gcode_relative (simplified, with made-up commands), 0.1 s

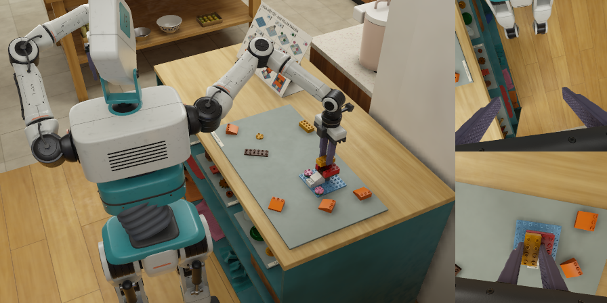R 11 -667 905, 0 0 -100, -99 -13 0, 30. L 440 -6 1171, 0 0 -100, 0 100 0, 128. Base. Camera -1179 69 2165, 71 -22 -67, -32 -95 -3

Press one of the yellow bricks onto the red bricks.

T1 G91 G1 X0.1 Y-0.2 Z-1.0 A0.0 B0.0 C0.0 S0.0
